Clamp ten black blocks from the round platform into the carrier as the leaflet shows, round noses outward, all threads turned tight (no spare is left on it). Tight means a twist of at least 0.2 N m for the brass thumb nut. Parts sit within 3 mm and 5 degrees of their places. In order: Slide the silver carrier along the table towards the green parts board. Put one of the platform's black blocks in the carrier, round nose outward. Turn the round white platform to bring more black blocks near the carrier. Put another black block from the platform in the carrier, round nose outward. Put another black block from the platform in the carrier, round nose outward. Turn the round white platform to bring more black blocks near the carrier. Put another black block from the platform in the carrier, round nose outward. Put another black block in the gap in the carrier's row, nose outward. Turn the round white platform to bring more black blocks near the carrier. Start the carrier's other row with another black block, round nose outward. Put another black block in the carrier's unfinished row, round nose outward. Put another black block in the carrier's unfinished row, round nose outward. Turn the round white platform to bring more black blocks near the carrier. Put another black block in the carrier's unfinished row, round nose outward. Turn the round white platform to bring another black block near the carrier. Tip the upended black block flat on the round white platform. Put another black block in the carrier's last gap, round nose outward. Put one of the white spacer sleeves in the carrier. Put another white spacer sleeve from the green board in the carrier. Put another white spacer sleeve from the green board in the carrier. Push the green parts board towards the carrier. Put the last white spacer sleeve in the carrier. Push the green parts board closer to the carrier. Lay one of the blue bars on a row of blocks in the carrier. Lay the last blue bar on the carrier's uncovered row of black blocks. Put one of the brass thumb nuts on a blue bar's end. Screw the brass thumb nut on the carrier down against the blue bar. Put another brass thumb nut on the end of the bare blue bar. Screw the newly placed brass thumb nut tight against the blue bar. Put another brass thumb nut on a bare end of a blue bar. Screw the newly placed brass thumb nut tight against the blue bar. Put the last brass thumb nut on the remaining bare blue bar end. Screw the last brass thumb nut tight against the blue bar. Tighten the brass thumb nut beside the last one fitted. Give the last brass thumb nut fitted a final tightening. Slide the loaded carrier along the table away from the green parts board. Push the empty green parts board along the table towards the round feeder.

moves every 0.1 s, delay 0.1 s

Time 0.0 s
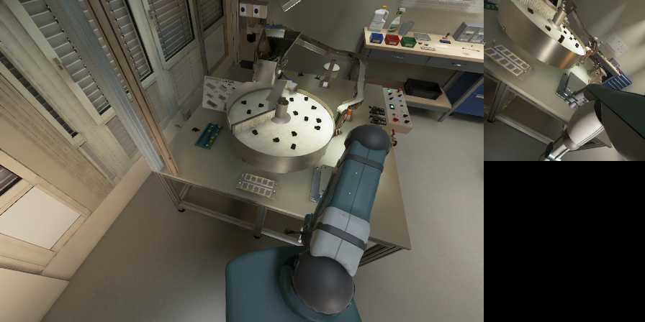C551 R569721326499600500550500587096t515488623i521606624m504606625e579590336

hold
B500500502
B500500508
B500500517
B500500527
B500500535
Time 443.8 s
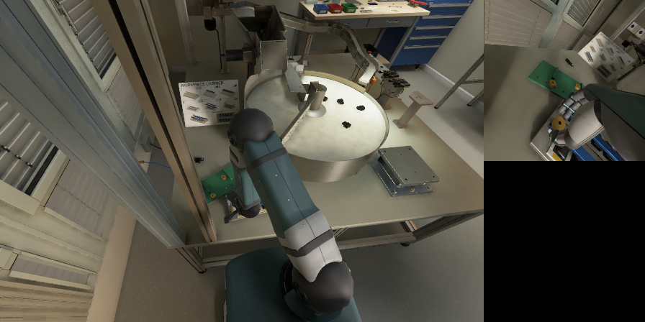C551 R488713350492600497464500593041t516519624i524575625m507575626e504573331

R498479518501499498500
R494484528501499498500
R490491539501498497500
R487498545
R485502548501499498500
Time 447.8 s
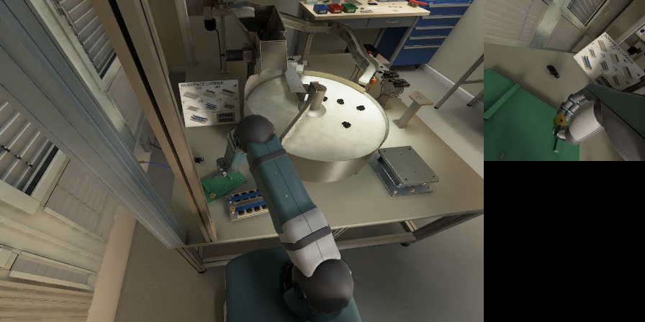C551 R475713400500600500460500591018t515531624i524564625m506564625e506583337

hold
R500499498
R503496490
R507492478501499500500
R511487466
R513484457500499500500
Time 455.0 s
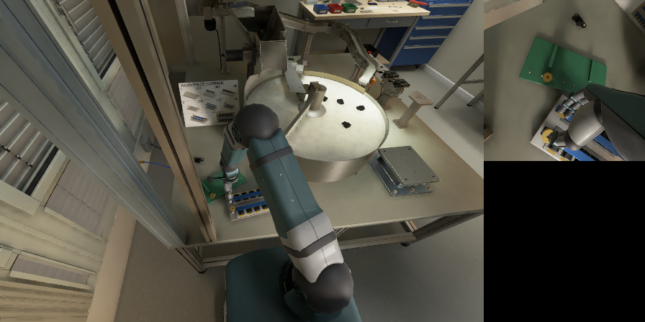C551 R484707359502580441496560580038t515519624i524571625m506572624e506570330

R497503500499556500500i500505501m501504502
R497503501499555500500i501505501m501505502
R498503502499554500500i501506501
R498503503499554500500m501506502
R498503504499553500500i501507501
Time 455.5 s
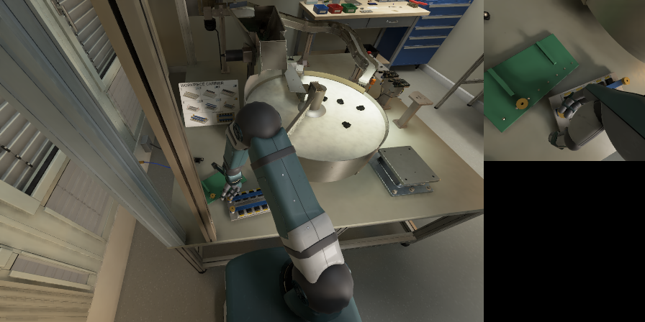C551 R481707361451580465565560547038t515519624i524572625m506572624e507568330

R499504504499553500500m500507502
R500504505500553500500i501508501
R500503505500549500500i501509502m500508503
R500503503500531500500m501509503
R500504502500512500500i501510501
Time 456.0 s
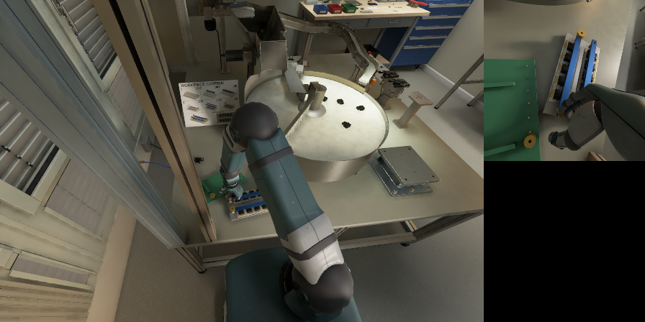C551 R481707365442580517577560478039t515519624i523572625m506573625e505567328

Rm501509502
hold
Ri502510501
R500504501i502511501
R499500502m502510502
R499497502501497500500
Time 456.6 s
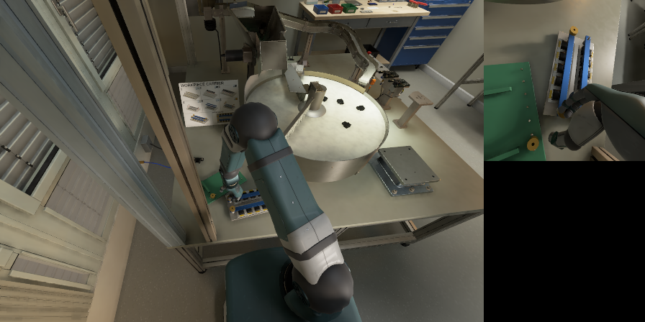C551 R481707366443580519576560474039t515519624i523573625m506573625e505567328

R499498501501479500500
R499500498500459500500
R499501497500448500500i501504500m500503500
R500501496500446500500i501502500m500501500
R500502496501445500500i501501500m499499499
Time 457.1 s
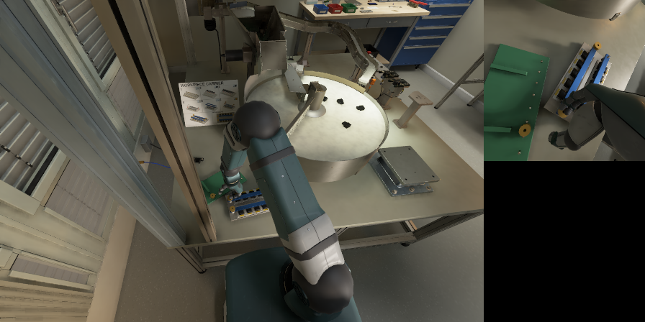C551 R480705364441580490579560512046t515519624i524580626m508580627e506566328

R501502496501445500500t500501500i500499500m499498499
R502501496500444500500i500498500m499496499
R502501496500444500500i500497500m500495499
R503501497500444500500i500497500
R505500498500444500500i499497500
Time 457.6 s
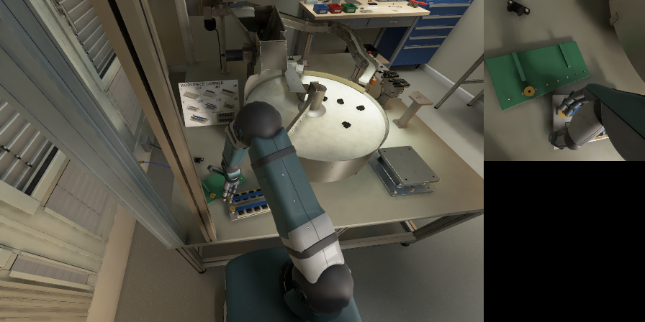C551 R482706360476580445531560573043t515519624i525578626m506577626e507568329

R505500499500443500500i499497500
R505500500500443500500
R505500501500443500500
R505500501500443500500
R504500503500442500500
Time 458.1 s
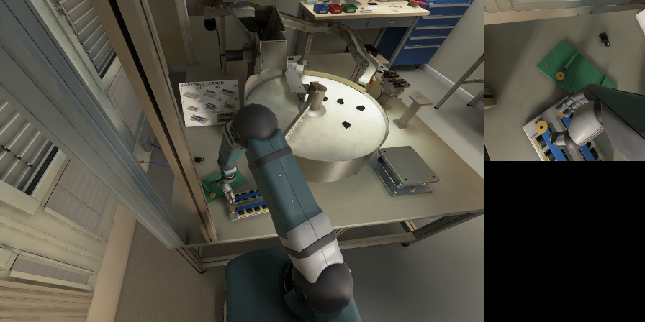C551 R487706359536580451453560564040t515519624i524574626m507575625e505570330

R503500504500442500500
R503500504500442500500
R502500504500442500500
R501500505500443500500
R500500505500443500500
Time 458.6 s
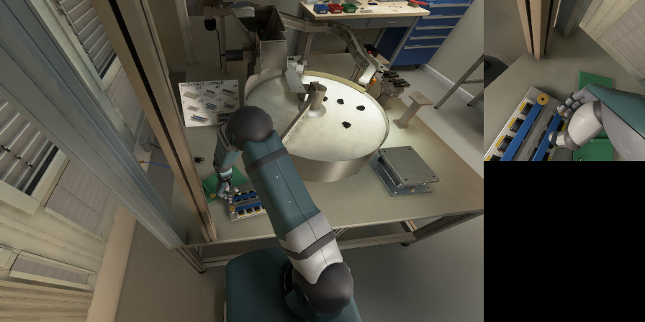C551 R490706363560580508421560490040t515519624i524574626m507575625e502570328

R499500505500443500500
R498500505500443500500
R497500504500444500500
R496500502500445500500
R496500502500445500500
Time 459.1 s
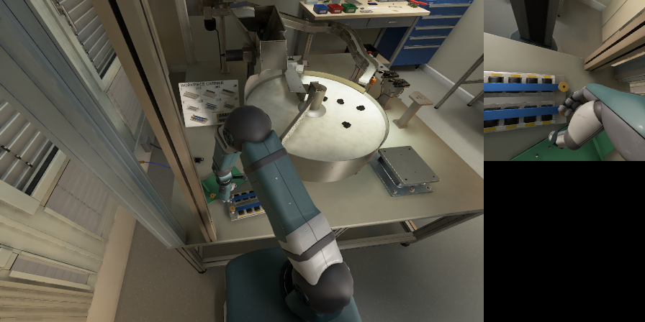C551 R487706368524580555468560427040t515519624i524574626m507575625e502568327

R496500501500449500500
R497504500500467500500
R500507499500491500500
R502506499500520500500
R504504500500543500500
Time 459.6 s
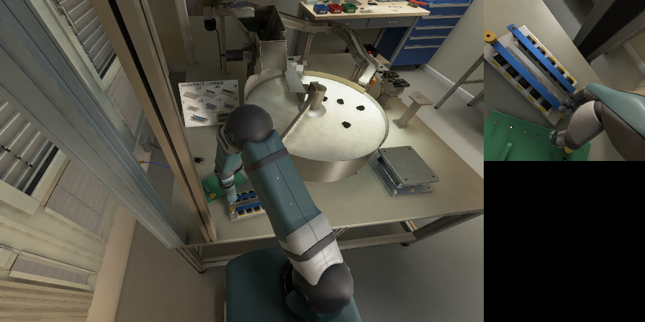C551 R484707368484580558522560423038t515519624i523572625m507573624e502568327

R504504499500554500500i501504500
R504504499500557500500i501505500m499503502
R504504498500557500500i501506500m499504502
R503504498501557500500
R503504498501558500500i501506501m500505502
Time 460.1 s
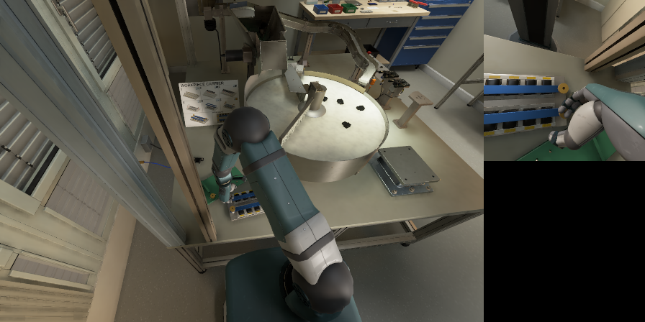C551 R488707367535580548454560435037t515520624i524572625m506572624e501570328

R502504498501559500500i501506501
R501504497500559500500i501506501m500505502
R501505497500559500500m499505502
R500505497500560500500i500506501
R499505497500560500500i500507501m499506502
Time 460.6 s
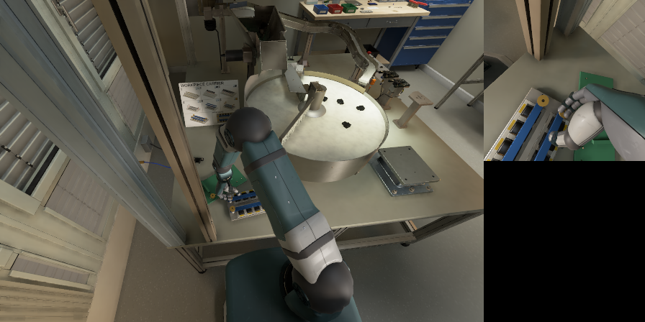C551 R489707362560580494421560507038t515520624i524573625m507573625e502571329

R499505498500560500500
R498504499500559500500
R498504499499559500500i500508501m499507502
R497505500499559500500
R497505501499559500500i500509501
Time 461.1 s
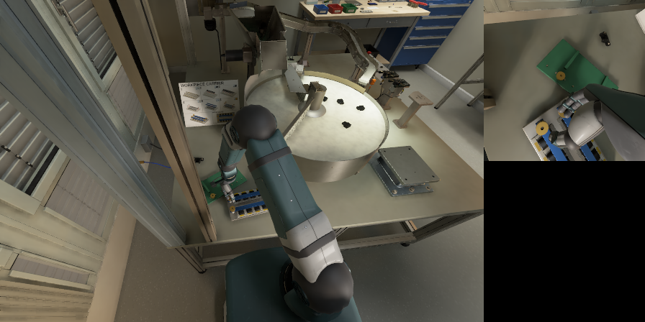C551 R486707359524580445467560573038t515520624i524573625m506573625e505570330

R497504501499558500500m500508502
R498504502499558500500i501510501
R498504502499557500500
R499504503499557500500i501510501m500509502
R499505503499556500500i502511501
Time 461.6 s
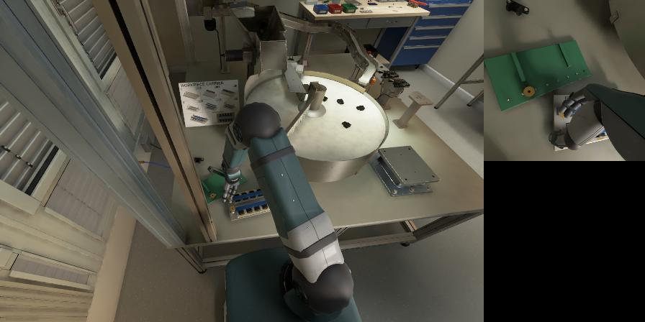C551 R481707361465580451546560566038t515520624i523573625m506573625e507569330

R500505504499556500500
R500505504499555500500m500510503
R501505504499555500500
R501505504499551500500i502512501
R501505503500533500500
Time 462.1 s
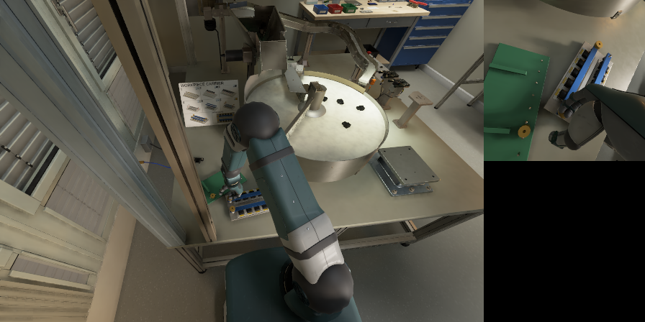C551 R480707365440580503580560497038t515520624i523573625m506573625e505567329

R500505501500513500500m501511502
Ri503512501
R500505501500501500500
hold
R500501501
R500498501500497500500
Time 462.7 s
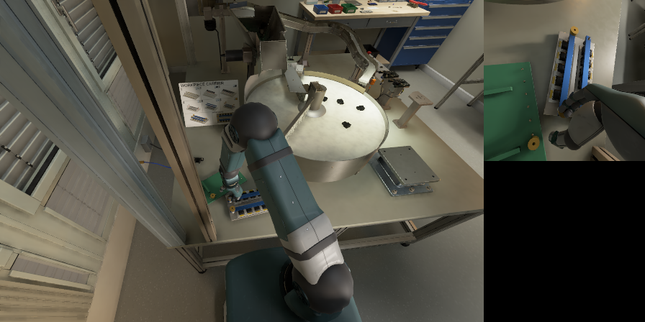C551 R481707366443580519576560474039t515520624i524574625m506574626e505567328

R500499499500479500500
R500500497500459500500
R500501496500449500500i501505500m500503500
R500502496501447500500i501503499m500501499
R500502496501446501500i500501499m500499499
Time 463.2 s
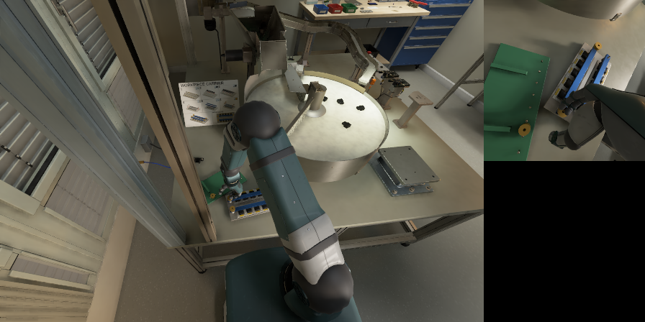C551 R480705364441580490579560513046t515520624i525581626m507581627e506566328

R500502496500445500500i500499500m500498499
R502502496500445500500i500498500m500496499
R503501497500445500500i499498500m500495499
R504501497500444500500i499497500m500495499
R504501498500444500500i499497500m500497500
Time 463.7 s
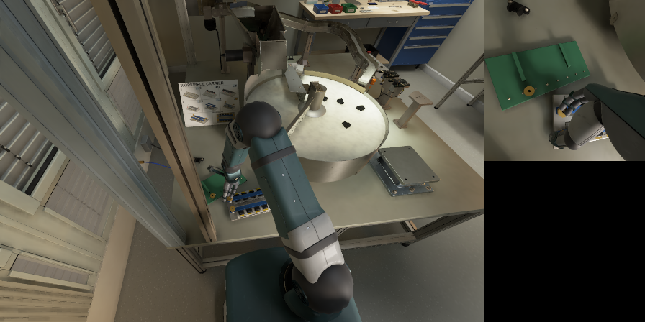C551 R482706360476580445532560573044t515519624i525579625m507577625e507568329

R505500499500443500500i499496500
R505500500500443500500
R505500501500443500500i500498500
R505500501500443500500
R504500503500442500500
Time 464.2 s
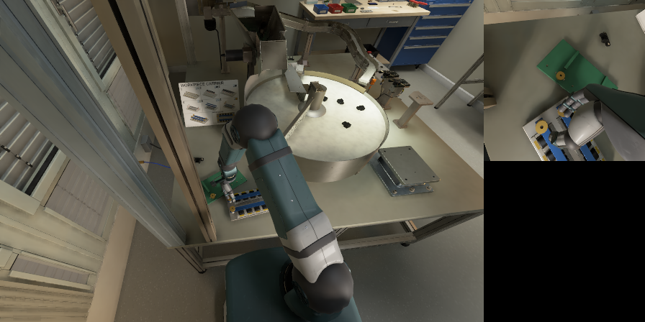C551 R487706359536580452453560564040t515520624i524575625m507575625e505570330

R503500504500442500500
R503500504500442500500
R502500504500442500500
R501500505500443500500
R500500505500443500500
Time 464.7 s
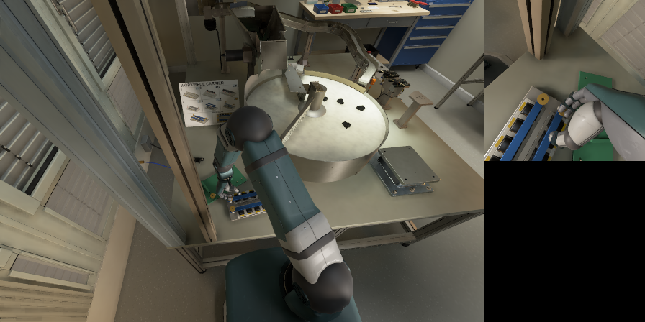C551 R490706363560580508421560490040t515520624i524574625m507575625e502570328

R499500505500443500500
R498500505500444500500
R497500503500444500500
R496500502500444500500
R495500502500445500500
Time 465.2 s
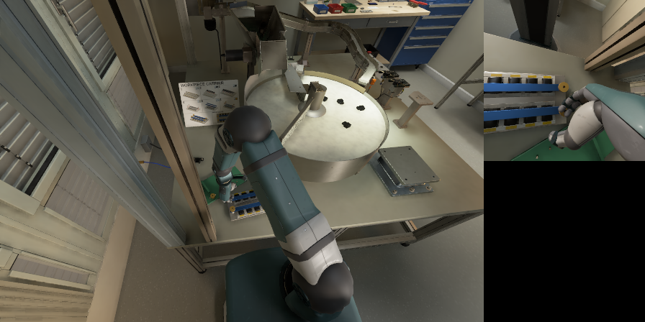C551 R488706368524580556468560427040t515520624i524574625m507575625e502568327

R496500502500449500500
R498504500500468500500
R500507499500491500500
R502506499500520500500
R503504500500543500500
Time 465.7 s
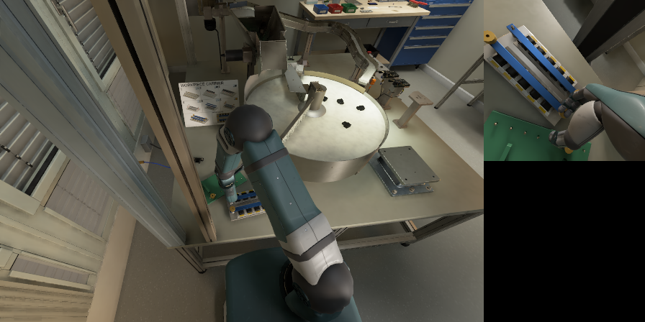C551 R484707368484580558522560423038t515520624i524572625m506572625e502568327

R504504499500554500500i500504501m500503501
R504504499500557500500m500504501
R504503498500557500500i500505501m500505502
R503503498501557500500i501506501
R503504497501558500500i501506501m500505502
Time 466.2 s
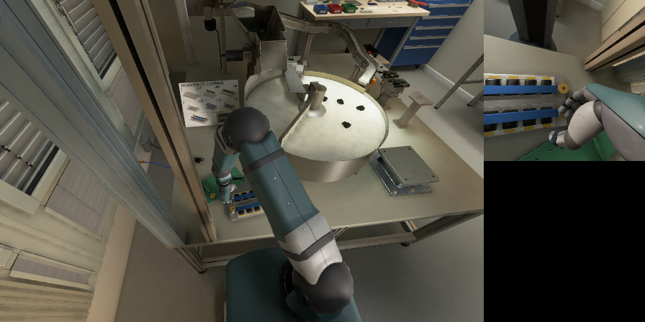C551 R488707367535580549454560435037t515520624i523571625m506572624e501570328

R502504497500559500500i501507501m500506502
R502504497500559500500
R501505497500559500500
R500505497500560500500i501507500m499506502
R499505497500560500500
